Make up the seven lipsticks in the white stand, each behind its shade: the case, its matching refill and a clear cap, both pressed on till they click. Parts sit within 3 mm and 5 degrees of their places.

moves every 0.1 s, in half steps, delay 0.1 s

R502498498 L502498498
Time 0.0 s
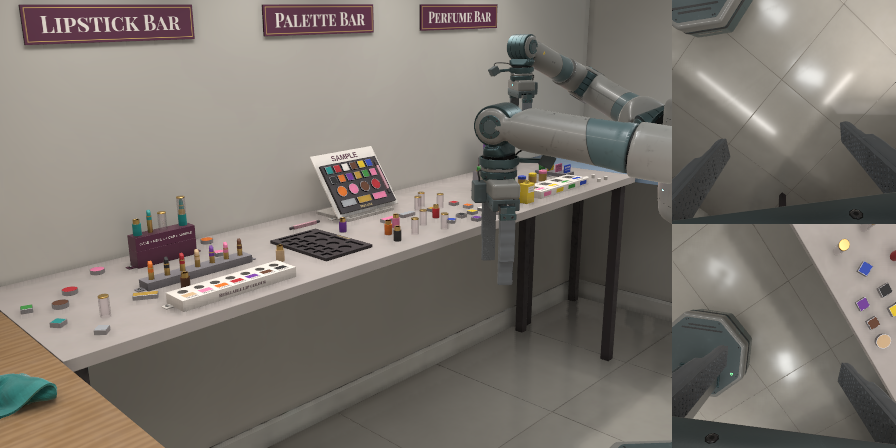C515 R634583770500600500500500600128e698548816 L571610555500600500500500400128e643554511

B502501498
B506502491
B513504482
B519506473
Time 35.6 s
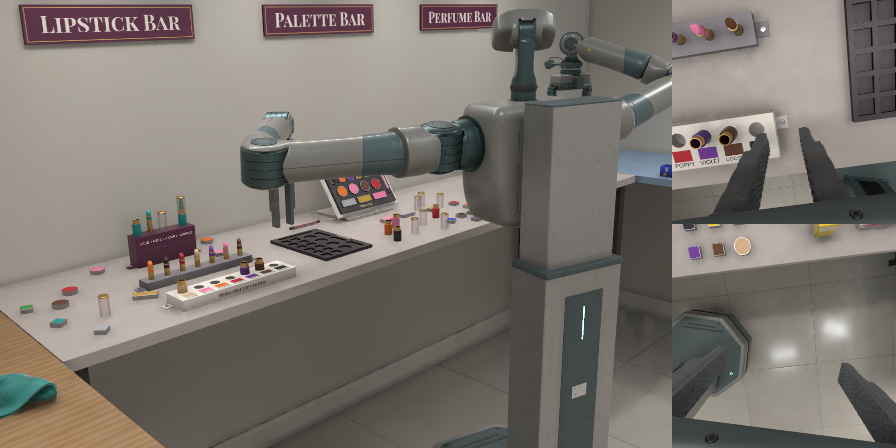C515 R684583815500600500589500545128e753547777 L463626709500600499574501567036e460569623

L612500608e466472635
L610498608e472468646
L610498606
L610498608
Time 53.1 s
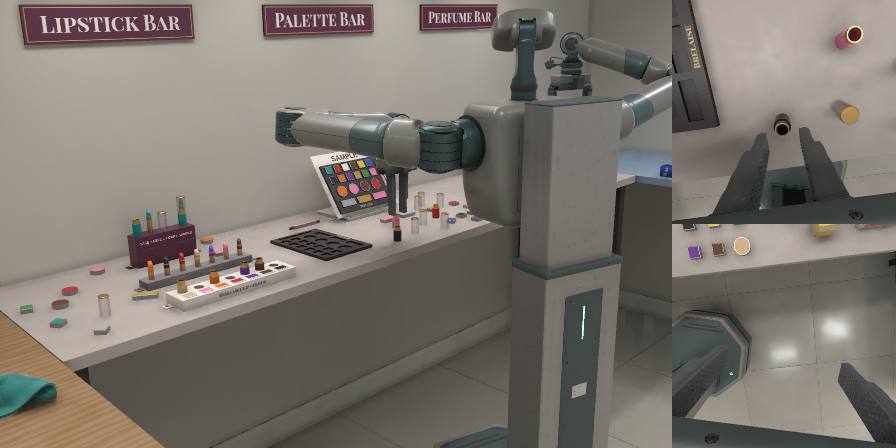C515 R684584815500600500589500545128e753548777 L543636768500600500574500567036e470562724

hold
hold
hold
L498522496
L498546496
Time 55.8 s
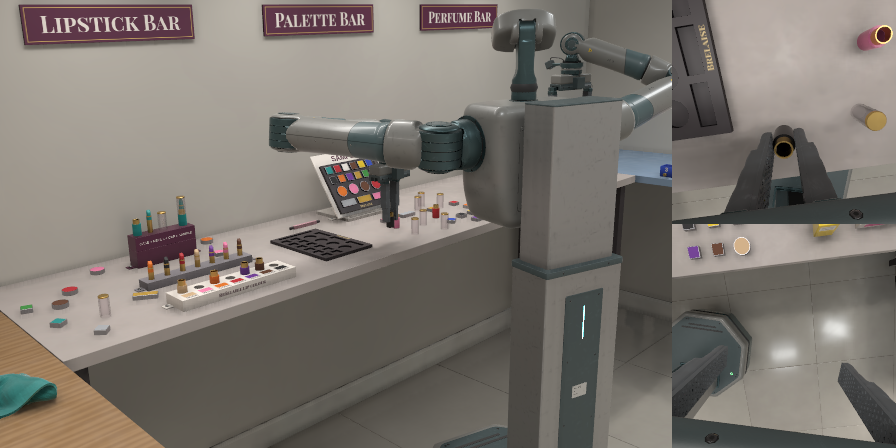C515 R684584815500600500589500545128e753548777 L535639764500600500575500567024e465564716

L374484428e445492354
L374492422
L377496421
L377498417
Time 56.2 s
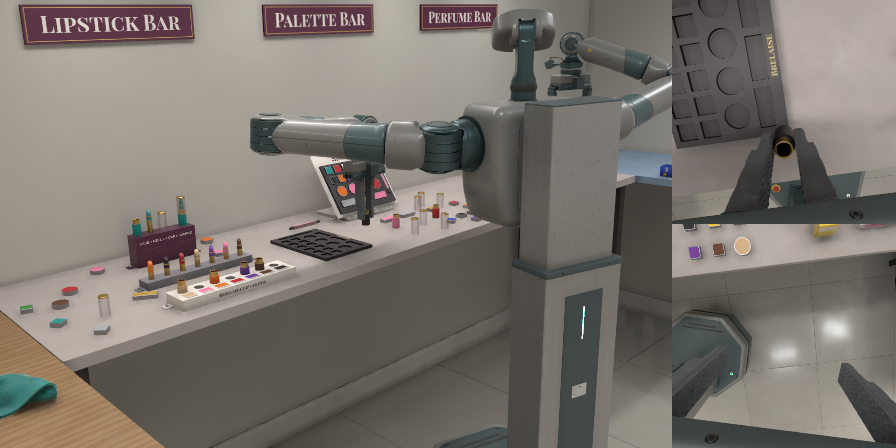C515 R684584815500600500589500545128e753548777 L515636753500600500575500567024e456562693

L379500413
L382500409
L384498408
L387498404e506508348
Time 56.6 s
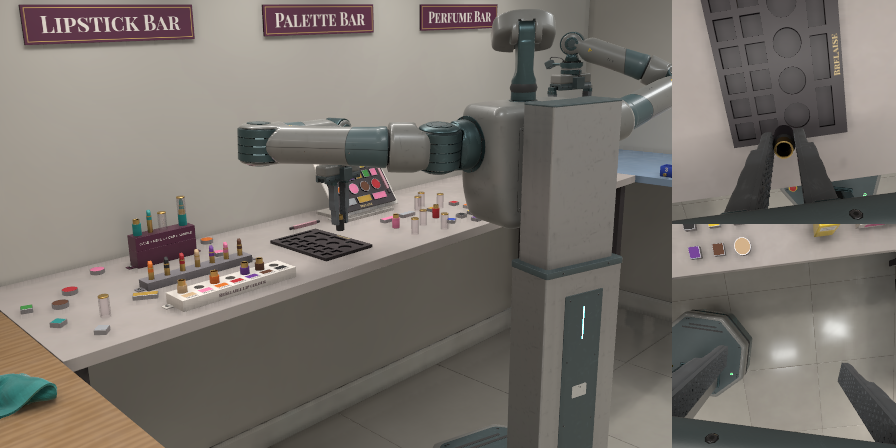C515 R684583815500600500589500545128e753548777 L496635740501600500575500567024e452565668

L389498402
L393500399
L396500397
L398500393
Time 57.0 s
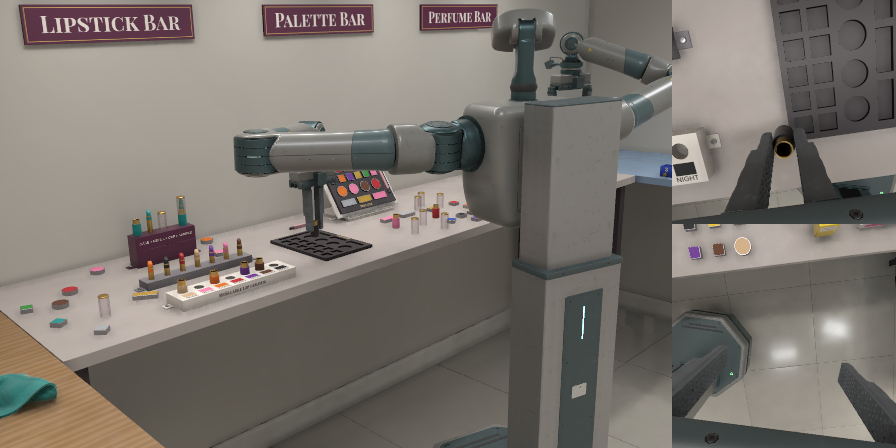C515 R684583815500600500589500545128e753548777 L479635725501600500575500567024e454567644

L400500391
L408502392
L417504399
L434510415
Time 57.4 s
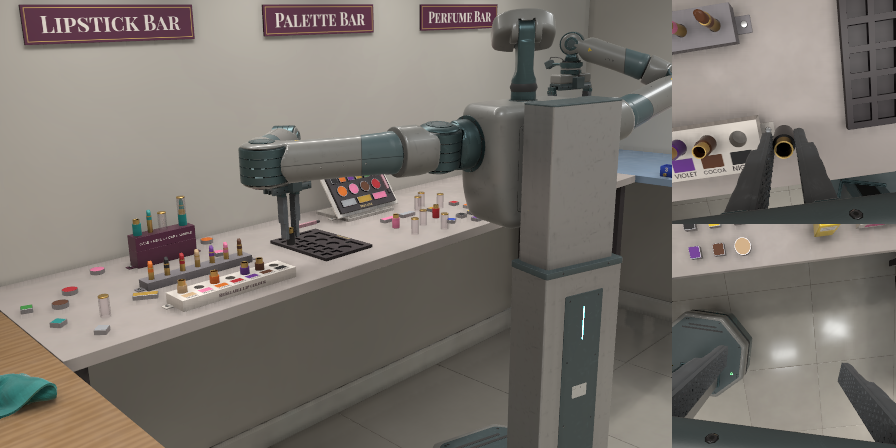C515 R684583815500600500589500545128e753548777 L463636708501600500575499567024e460569623

L451514436
L473512460
L486506480
hold
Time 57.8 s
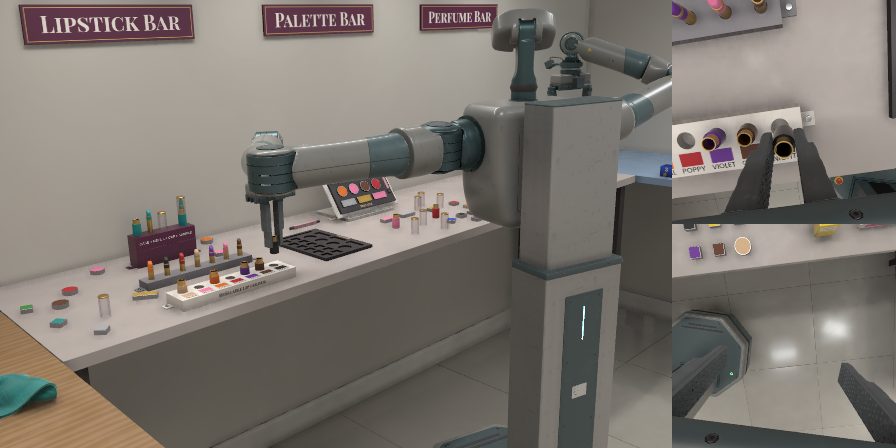C515 R684583814500600500589500545128e753547777 L454638697500600500574500567024e465571613

hold
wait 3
L502498500
L504498500
hold
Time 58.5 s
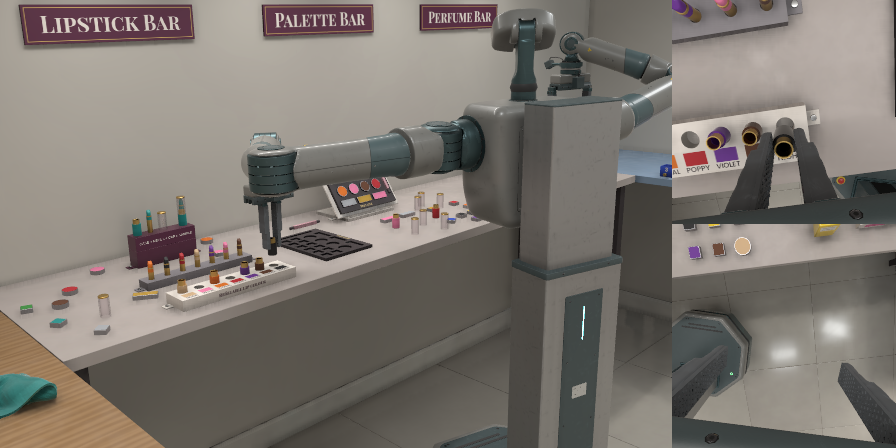C515 R684583815500600500589500545128e753547777 L453638696500600500574500567024e465571612

hold
hold
L502516500
L502532500
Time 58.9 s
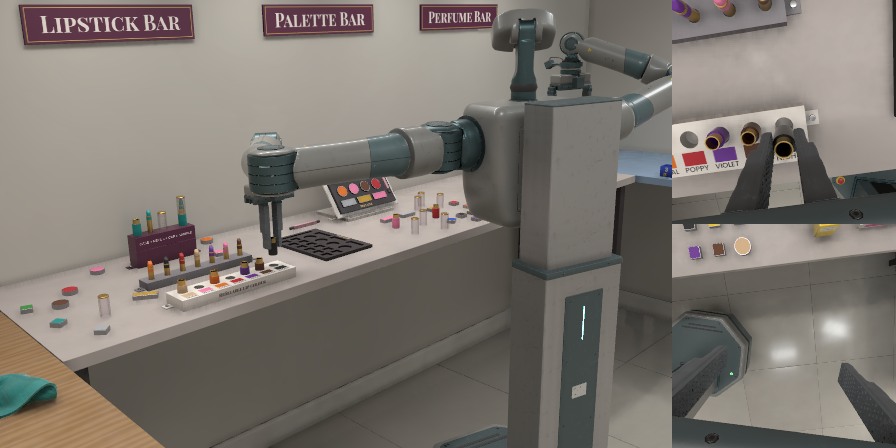C515 R684583815500600500589500545128e753547777 L454638696500600500574500567024e465571612

L500540498
L500540498
L500534498
L502530498
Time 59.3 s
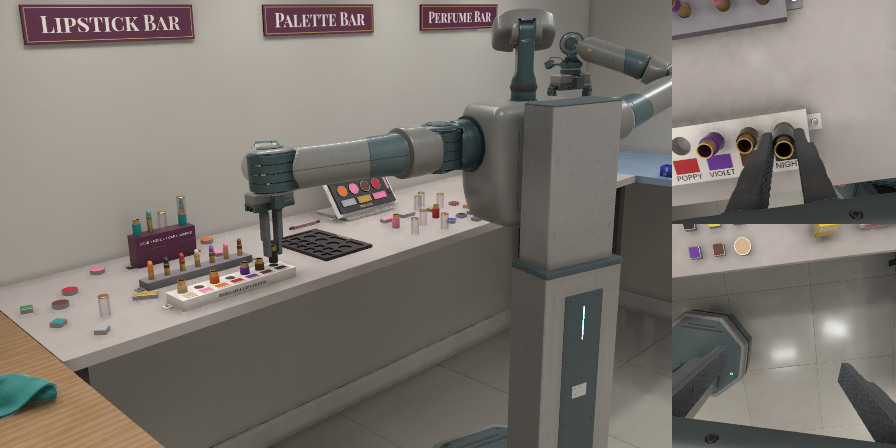C515 R684583815500600500589500545128e753547777 L454644697500600500574500567024e465571613

L502528498
L502526498
L500518498
hold
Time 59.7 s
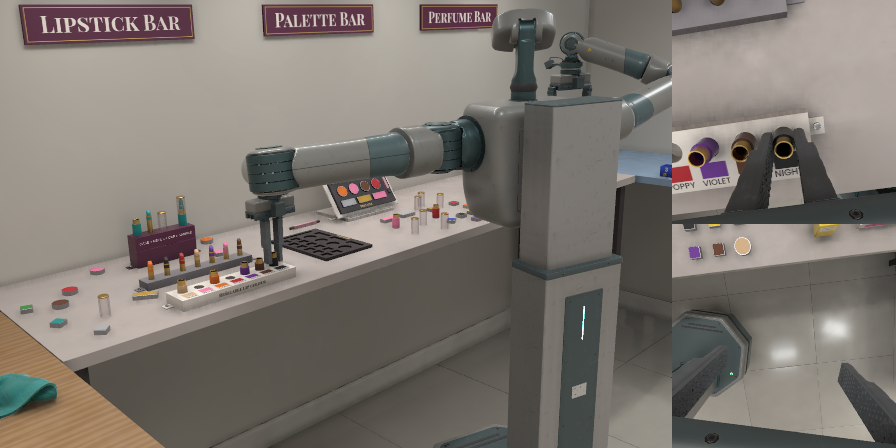C515 R684583815500600500589500545128e753547777 L454649696500600500574500567024e465571613

hold
hold
L502500498500500500512
hold
hold
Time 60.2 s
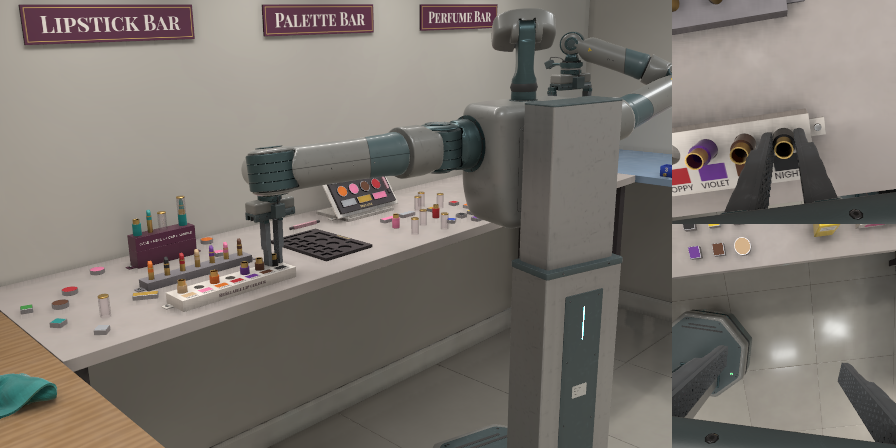C515 R684583815500600500589500545128e753547777 L454650696500600500574500567029e465571613

hold
L500494498
L500470498e502504498
L500440500e504504497
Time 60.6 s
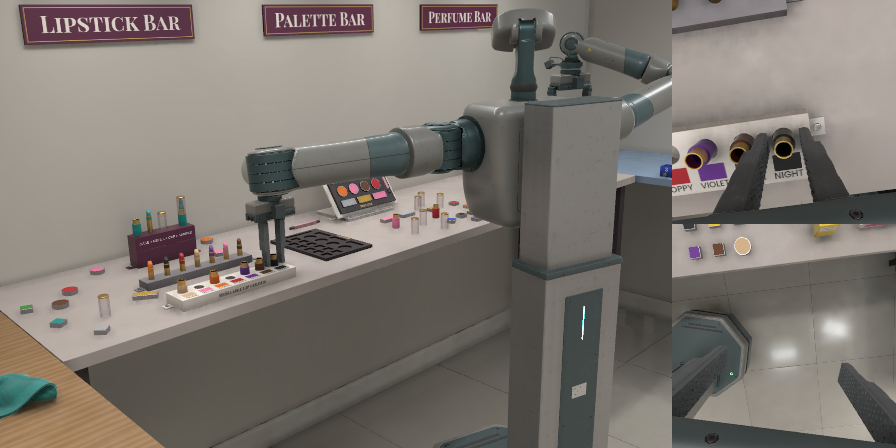C515 R684583815500600500589500545128e753547777 L454649696500600500575500567036e465571613

L504404502e502504500
L511382509
L532390534
L559414565
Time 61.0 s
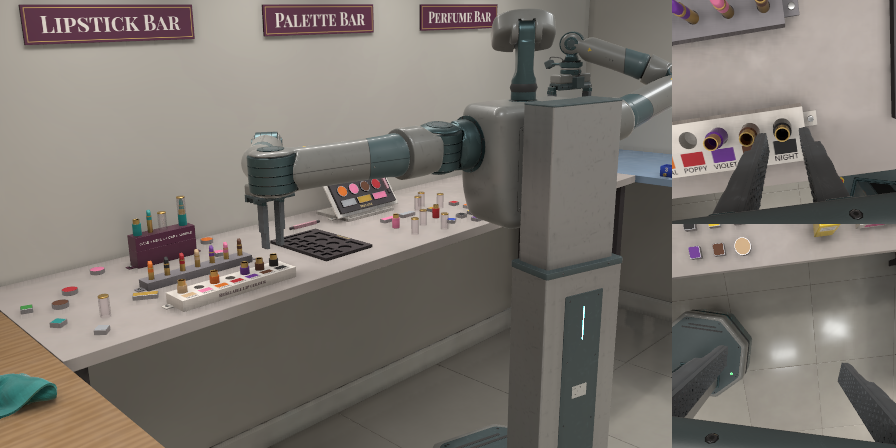C515 R684583814500600500589500545128e753547777 L454635697500600500574500567036e465571613

L580446590
L592470606
L598486610
L599494613
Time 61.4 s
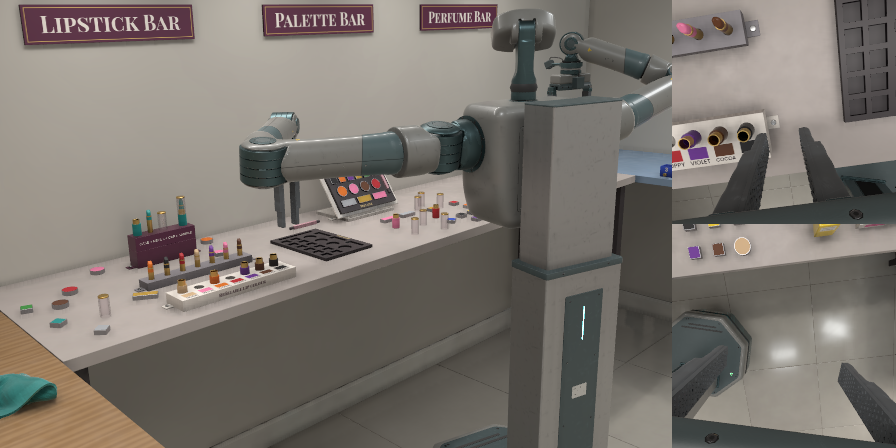C515 R684583815500600500589500545128e753547777 L466626712500600499574501567036e459568625

L600498611e469472643
L602498611
L602498611
L601498613
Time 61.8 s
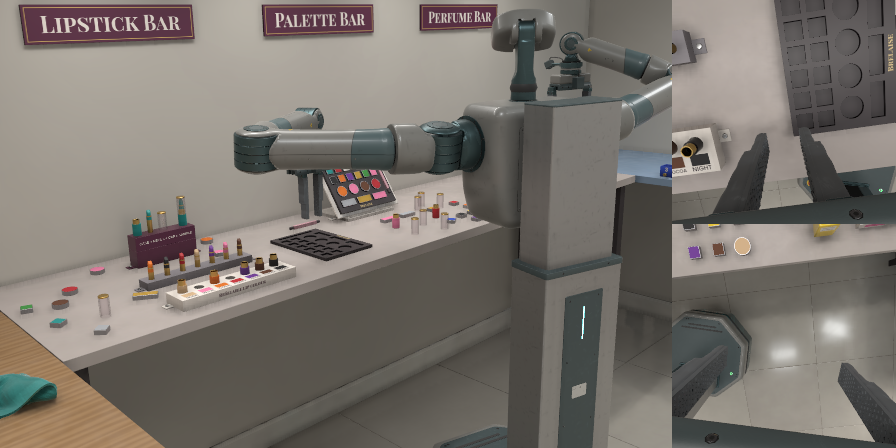C515 R684583815500600500589500545128e753547777 L481626730500600499574501567036e453564647

L599500613
L599498613e511482660
L599500613e521480660
L599498613
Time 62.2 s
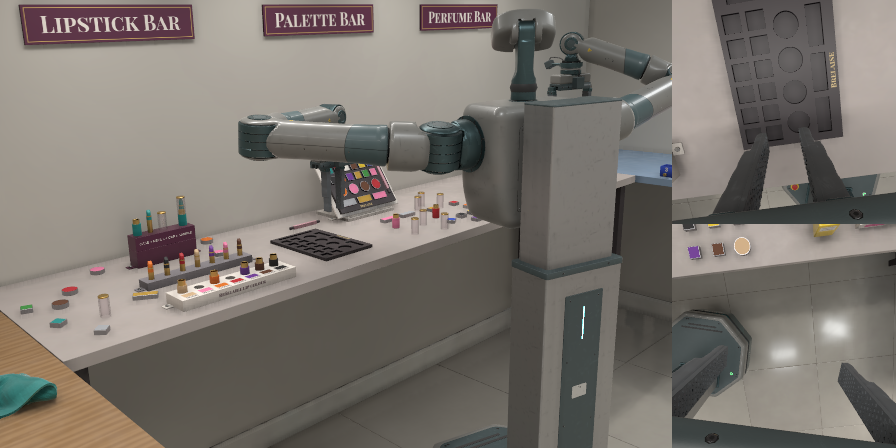C515 R684583815500600500589500545128e753548777 L496626748500600499574501567036e452561673

L599498613
L599498613
L600500611
L600500611
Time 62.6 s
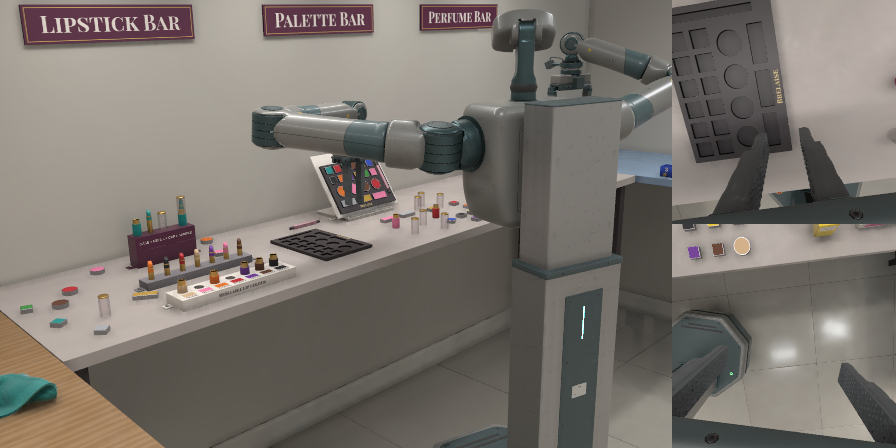C515 R684584815500600500589500545128e753548777 L512626767500600499574501567036e458559698

L600498611e572492638
L599498613e577492630
L597502612e586492625
L596510610e589502617
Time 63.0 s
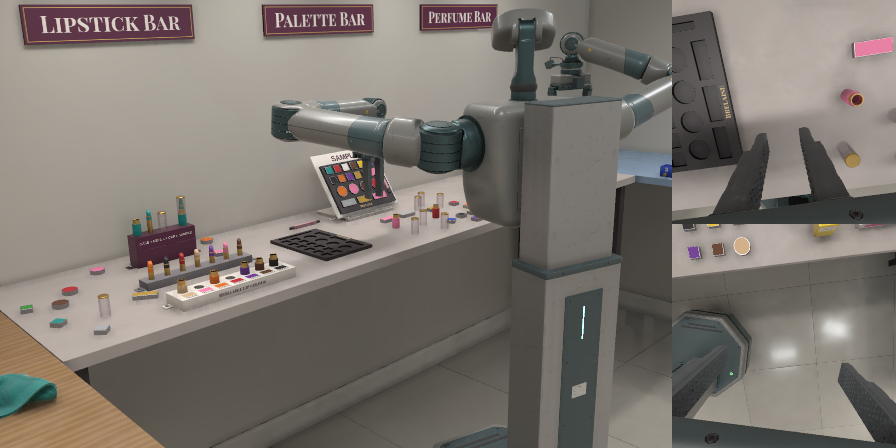C515 R684583815500600500589500545128e753547777 L527626785500600499574501567036e468557720

L589524601
L580538590
L557548563
L536550539
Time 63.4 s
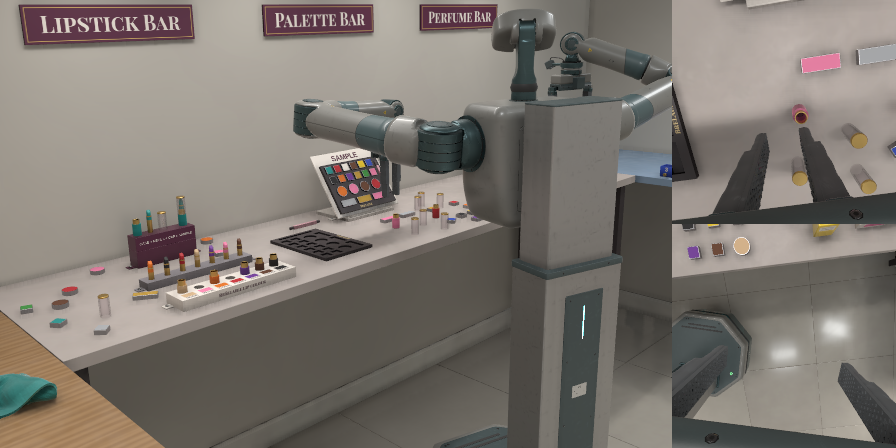C515 R684584815500600500589500545128e753548777 L541630801500600499574501567036e482558738

L516536518
hold
hold
L500502498
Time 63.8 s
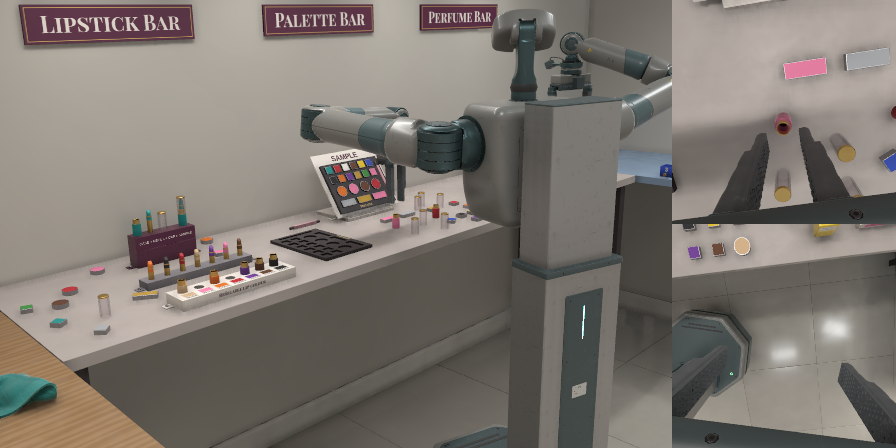C515 R684583815500600500589500545128e753547777 L544636805500600499574501567036e486562743

hold
hold
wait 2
L497498496
hold
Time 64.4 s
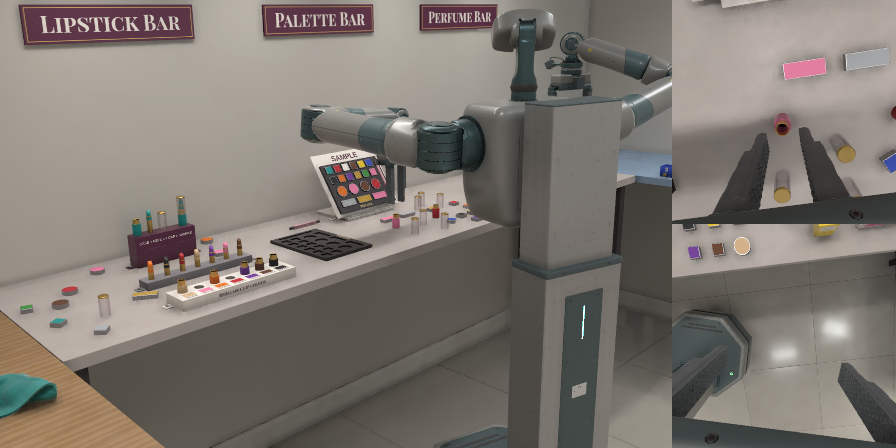C515 R684584815500600500589500545128e753548777 L544636805500600500575500567036e486563743

L497498496
hold
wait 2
L498520498
L498544498
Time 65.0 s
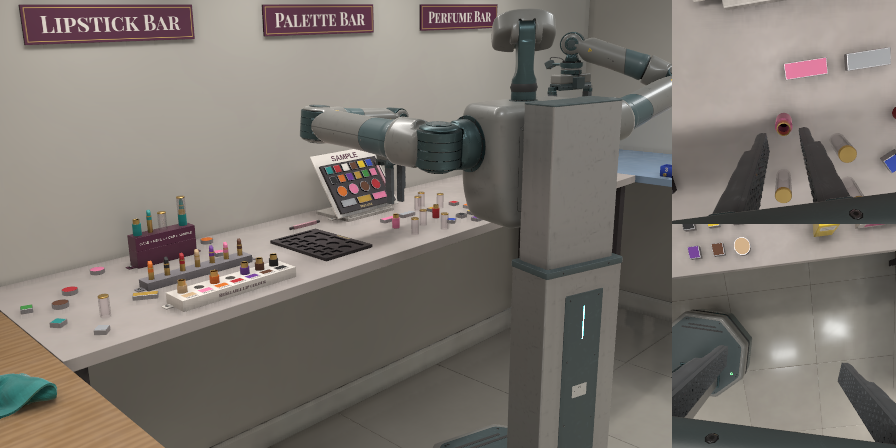C515 R684584815500600500589500545128e753548777 L544636805500600500575500567036e486563743

L498570496
L498578498
L498570496
L498554498
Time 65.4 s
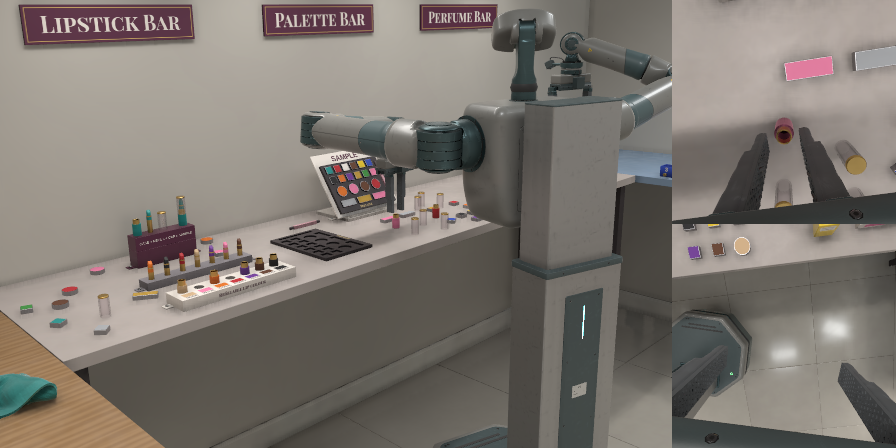C515 R684584815500600500589500545128e753548777 L544645805500600499574500567036e486568743

L500532496
hold
hold
hold
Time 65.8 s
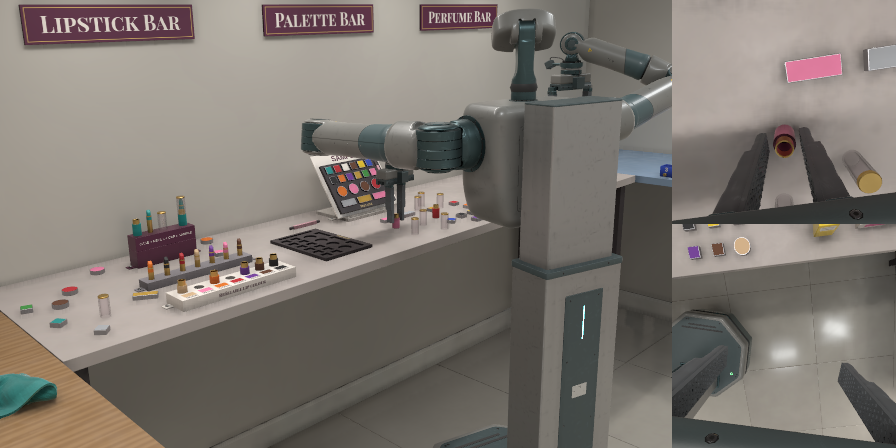C515 R684584815500600500589500545128e753548777 L544652805500600499574500567036e486572743

hold
L498498498502500500464
hold
hold
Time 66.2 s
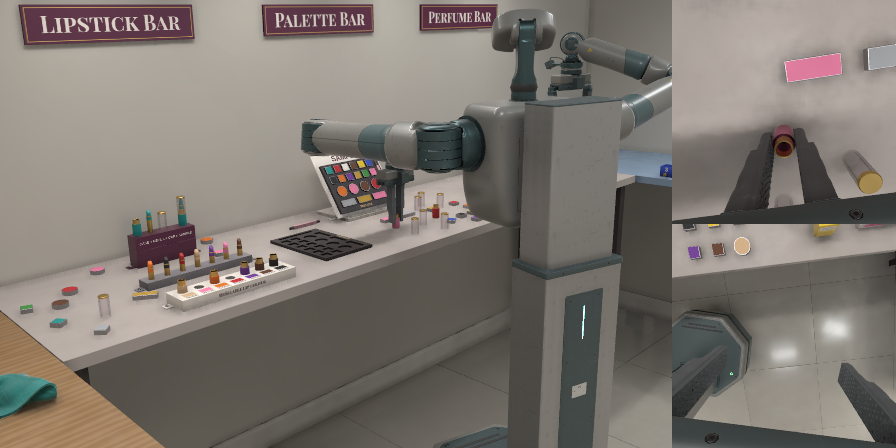C515 R684584815500600500589500545128e753548777 L544652805500600500575500567023e486572743

hold
L498494498
L498470498
L497440494
L486406482
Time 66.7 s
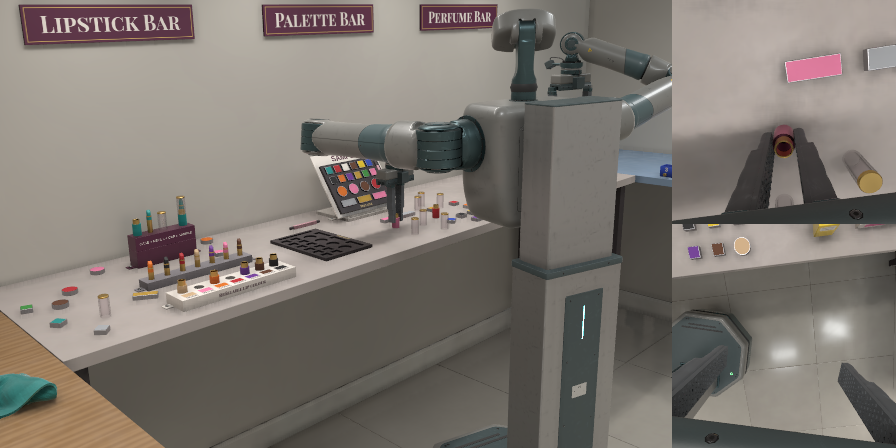C515 R684584815500600500589500545128e753548777 L544651805500600500575500567023e486572743

L470388464
L447392439
L425412419498500500500e433448421
L409444400e421466402
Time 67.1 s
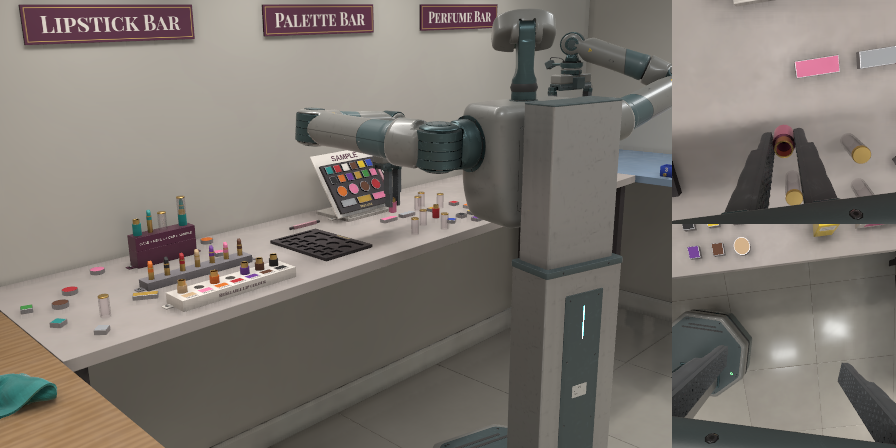C515 R684584815500600500589500545128e753548777 L540636801500600501574500567023e481563738

L400468391e419480390
L397486385
L397494385
L397496385
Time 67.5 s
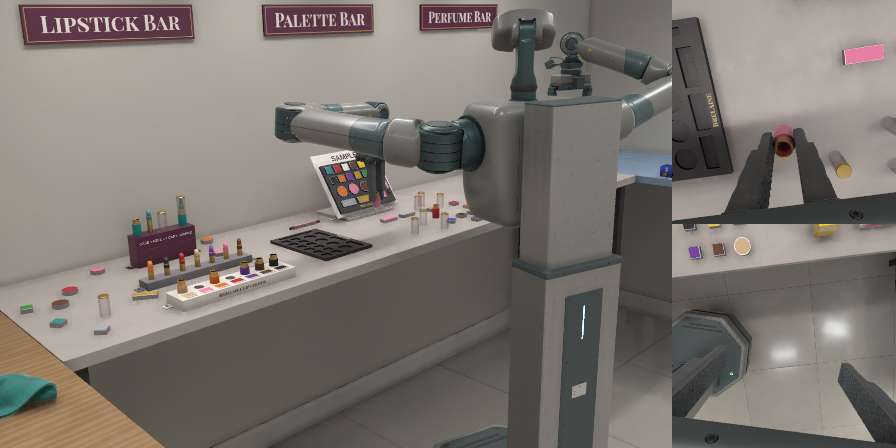C515 R684584815500600500589500545128e753548777 L525629785500600501574500567023e468559721

L397498385
L395498385
L395500383e452508349
L395500383e462508348
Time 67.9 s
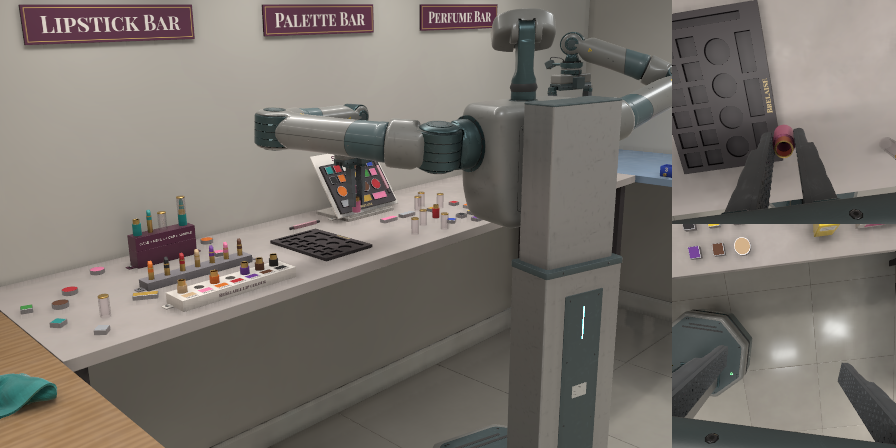C515 R684584815500600500589500545128e753548777 L509629767500600500574500567023e458560699

L395500383e470512345
L395498385e480514347
L395498385e489516344
L395498385e498516347
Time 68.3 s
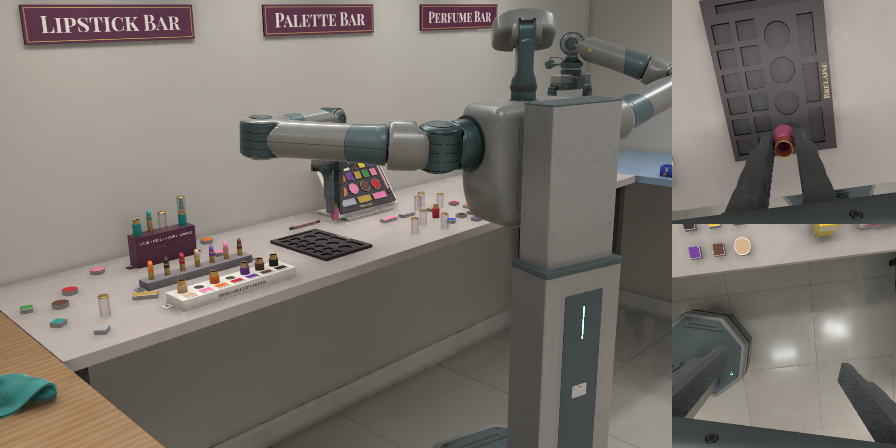C515 R684583815500600500589500545128e753548777 L493629749500600500575500567023e452562673

L397498385
L397498385
L397500385
L397500383
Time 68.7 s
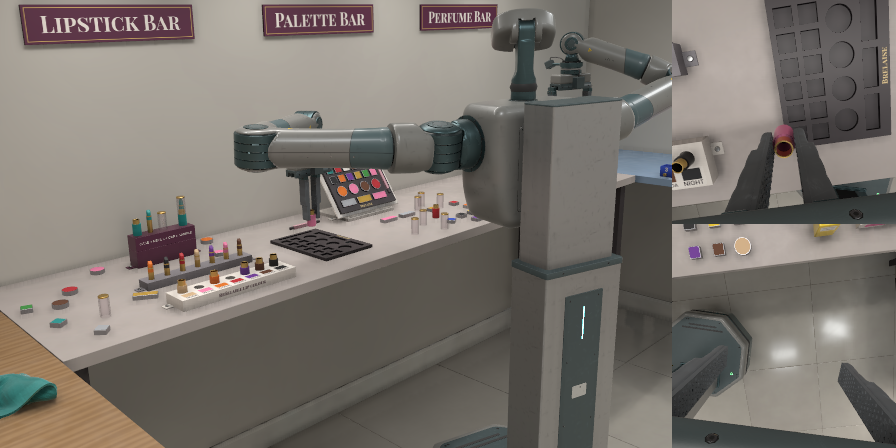C515 R684583815500600500589500545128e753548777 L476629731500600500575500567023e453565649

L397498383
L397498385
L397498385
L397498385
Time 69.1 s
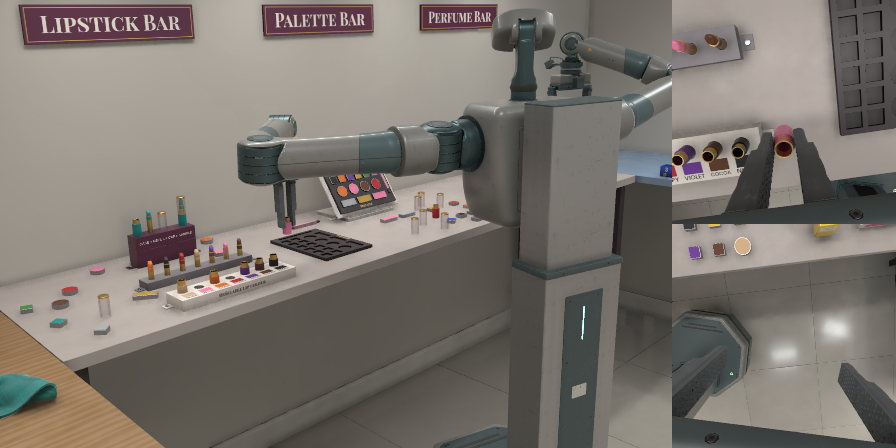C515 R684583815500600500589500545128e753547777 L460629712500600500575499567023e458568628

L395498385e543516412
L395498383e542518422
L397498385e538518434
L397498385e535516440
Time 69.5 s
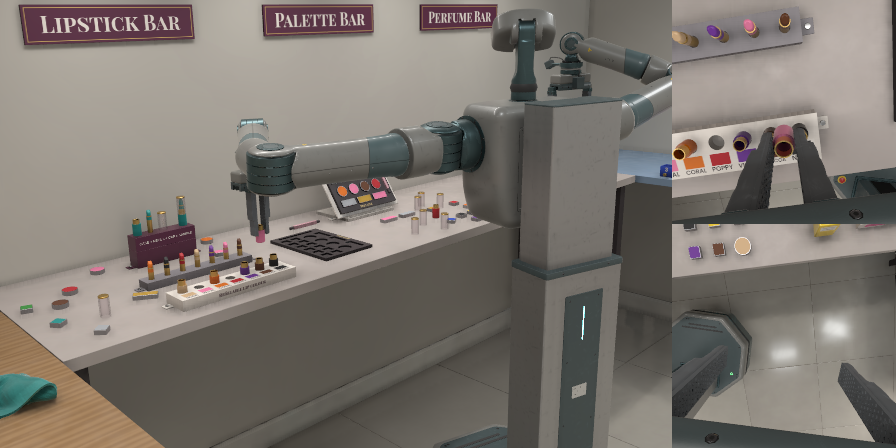C515 R684583815500600500589500545128e753548777 L444629694501600500575499567023e465571613

L397500385e530514453
L397502385
L399506387
L404518392
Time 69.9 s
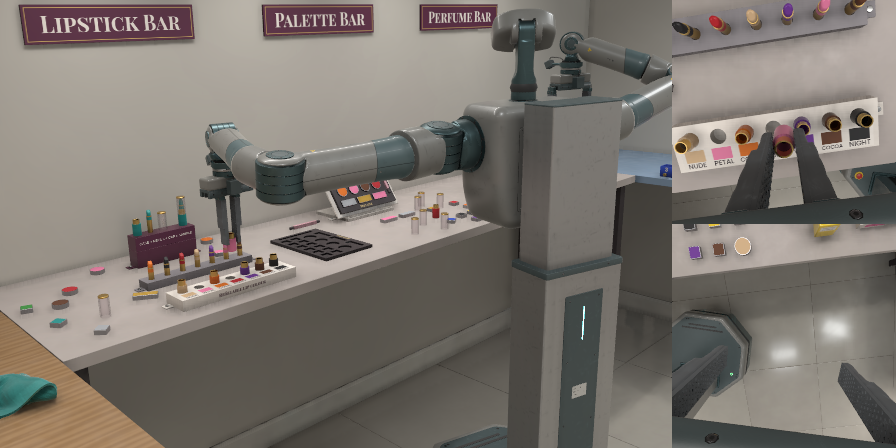C515 R684583815500600500589500545128e753547777 L427629676501600500575499567023e470573604

L415530403
L436540428
L459544453e505506495
L479534475
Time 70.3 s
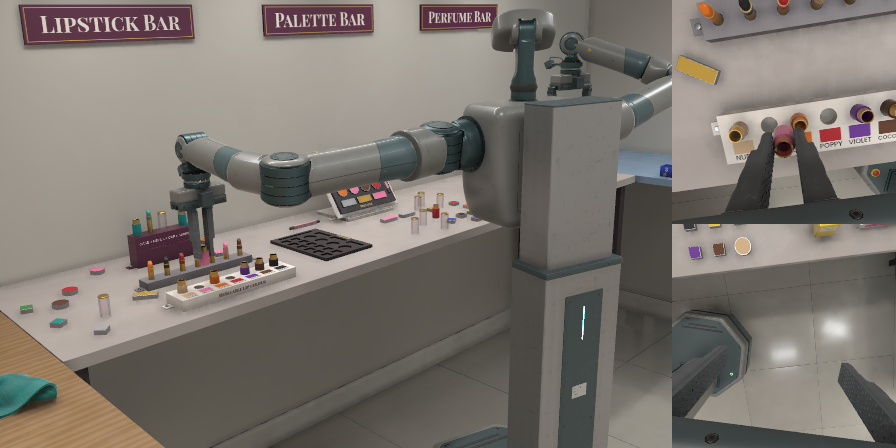C515 R683583814500600500589500545128e753547777 L414633661501600500574499567023e473573601

hold
hold
hold
hold
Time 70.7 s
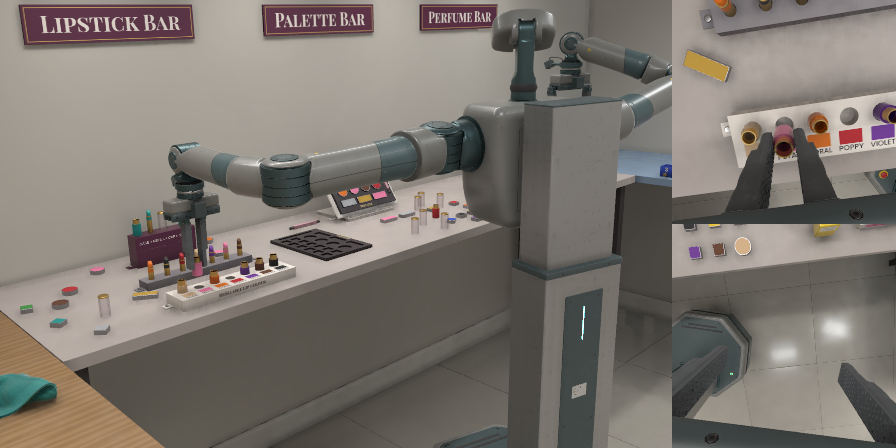C515 R683583815500600500589500545128e753547777 L411638658500600500575500567023e473574600

hold
hold
L504498500
L504498502
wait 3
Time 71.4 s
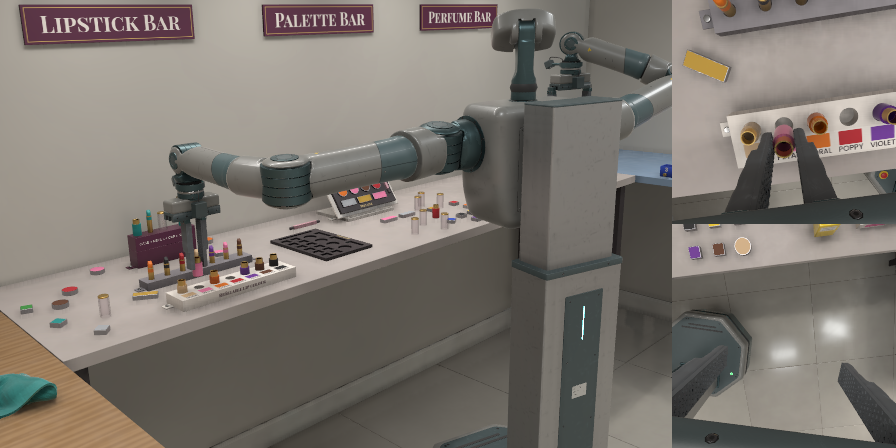C515 R684583815500600500589500545128e753547777 L411638658500600500574500567023e473574600

L502514500
L502532498
L502540498
L502540498
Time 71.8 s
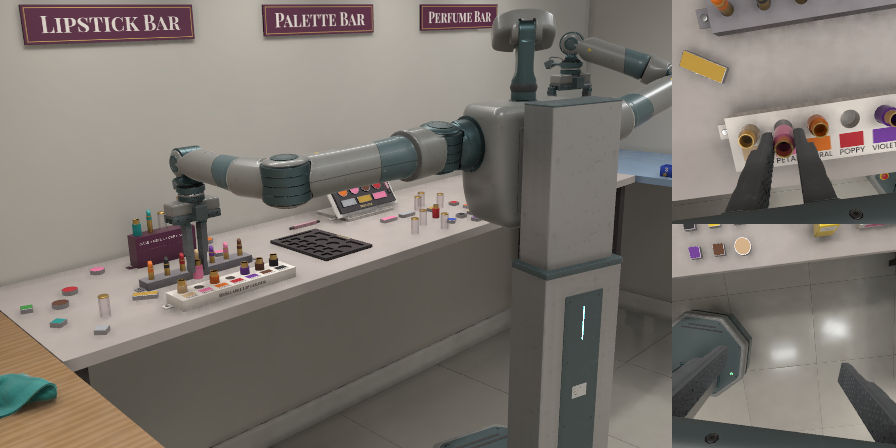C515 R684583815500600500589500545128e753547777 L411641658500600500574500567023e473574600

L502534498
L502530498
L502528498
L502526500
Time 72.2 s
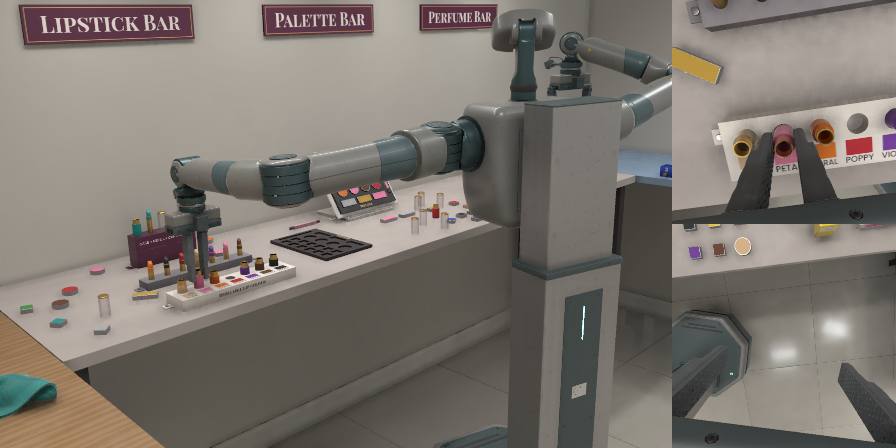C515 R684583815500600500589500545128e753547777 L411646658500600500574500567023e473574600

L502518500
hold
hold
hold
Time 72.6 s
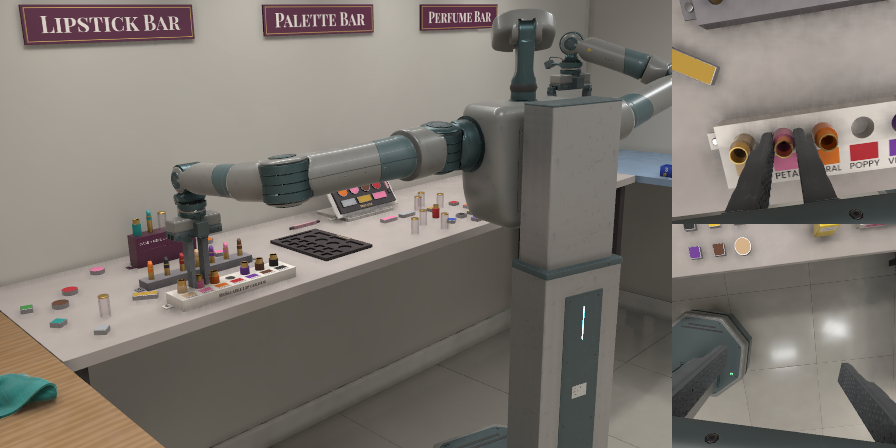C515 R683583815500600500589500545128e753547777 L411649658500600500574500567023e473574601

L502500498500500500513
hold
hold
hold
L502492498
